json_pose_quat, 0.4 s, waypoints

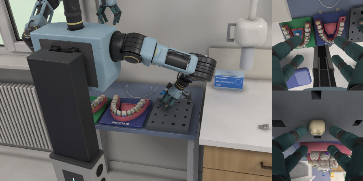R 384 -240 57, -8 55 -83, -99 -13 0, 34, tips 19 -24 131, 19 26 131, -19 25 131, -19 -25 131. L 432 60 480, 0 0 -100, 0 -100 0, 50, tips 19 33 131, 19 -33 131, -19 -33 131, -19 33 131. Base. Camera -851 -679 913, 78 38 -50, 40 -91 -8
{"right": {"position": [0.384, -0.240, 0.057], "rotation": [0.192, -0.720, 0.630, 0.220], "gripper": 0.034, "thumb": [0.019, -0.024, 0.131], "index": [0.019, 0.026, 0.131], "middle": [-0.019, 0.025, 0.131], "ring": [-0.019, -0.025, 0.131]}, "left": {"position": [0.432, 0.060, 0.480], "rotation": [0.001, -1.000, 0.000, 0.001], "gripper": 0.050, "thumb": [0.019, 0.033, 0.131], "index": [0.019, -0.033, 0.131], "middle": [-0.019, -0.033, 0.131], "ring": [-0.019, 0.033, 0.131]}, "base": [0.000, 0.000, 0.000]}

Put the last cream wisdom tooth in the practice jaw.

{"right": {"position": [0.384, -0.240, 0.054], "rotation": [0.192, -0.720, 0.630, 0.219], "gripper": 0.019, "thumb": [0.019, -0.016, 0.131], "index": [0.019, 0.018, 0.131], "middle": [-0.019, 0.017, 0.131], "ring": [-0.019, -0.019, 0.131]}, "left": {"position": [0.432, 0.061, 0.480]}}
